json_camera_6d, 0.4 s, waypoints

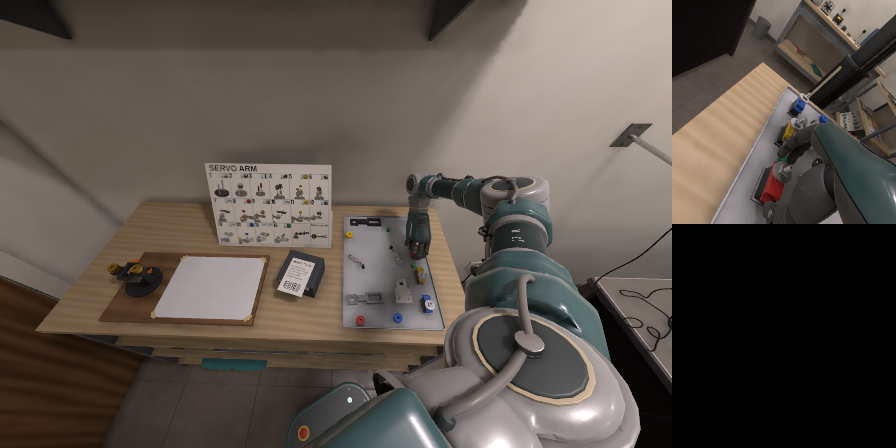R 282 84 784, 1 68 74, -4 74 -68, 54, tips 15 13 124, 24 81 126, 6 81 125, -10 40 66, -21 39 60. Base. Head -29 50. Camera 703, 0 -64 -77
{"arm": {"position": [0.282, 0.084, 0.784], "rotation": [0.999, 0.022, -0.032, -0.038, 0.737, -0.675], "gripper": 0.054, "thumb": [0.015, 0.013, 0.124], "index": [0.024, 0.081, 0.126], "middle": [0.006, 0.081, 0.125], "ring": [-0.010, 0.040, 0.066], "little": [-0.021, 0.039, 0.060]}, "base": [0.000, 0.000, 0.000], "head": [-0.507, 0.871]}

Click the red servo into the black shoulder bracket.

{"arm": {"position": [0.282, 0.086, 0.787], "rotation": [1.000, 0.021, -0.020, -0.029, 0.738, -0.674], "gripper": 0.036, "thumb": [0.016, 0.018, 0.124], "index": [0.024, 0.075, 0.126], "middle": [0.006, 0.076, 0.125], "ring": [-0.010, 0.040, 0.065], "little": [-0.021, 0.039, 0.059]}, "base": [0.000, 0.000, 0.000], "head": [-0.506, 0.872]}
